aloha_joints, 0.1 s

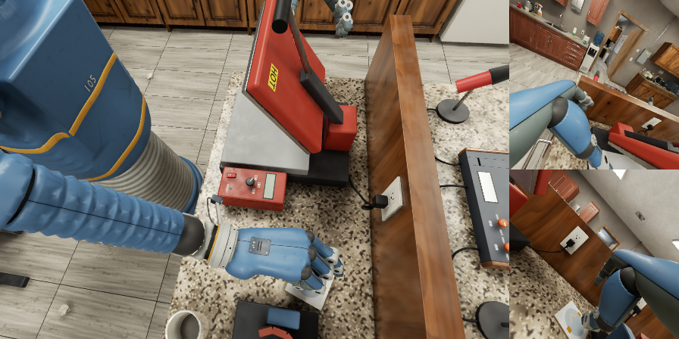R joints 131 23 1 105 -8 46 -26, 854 -436 99, 56 -19 -81, 83 11 55, 53, tips 27 21 198, 26 129 200, 11 70 119, -18 64 106. L joints 135 46 31 98 -15 -9 25, 809 229 255, 13 -83 -54, -96 -24 13, 154, tips 26 17 196, 37 -167 199, 7 -168 200, -22 -169 194. Torso joints 265. Camera 776 -536 781, -13 45 -88, 99 15 -7
[2.351, 0.807, 0.537, 1.706, -0.266, -0.156, 0.429, 1.00, 0.026, 0.017, 0.196, 0.037, -0.167, 0.199, 0.007, -0.168, 0.200, -0.022, -0.169, 0.194, 2.294, 0.395, 0.016, 1.837, -0.147, 0.800, -0.451, 0.34, 0.027, 0.021, 0.198, 0.026, 0.129, 0.200, 0.011, 0.070, 0.119, -0.018, 0.064, 0.106, 0.265]

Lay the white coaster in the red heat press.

[2.350, 0.808, 0.539, 1.706, -0.266, -0.157, 0.429, 1.00, 0.026, 0.017, 0.196, 0.037, -0.167, 0.199, 0.007, -0.168, 0.200, -0.022, -0.169, 0.194, 2.237, 0.319, 0.128, 1.849, 0.371, 1.003, -0.368, 0.34, 0.027, 0.021, 0.198, 0.026, 0.129, 0.200, 0.011, 0.070, 0.119, -0.019, 0.064, 0.106, 0.265]
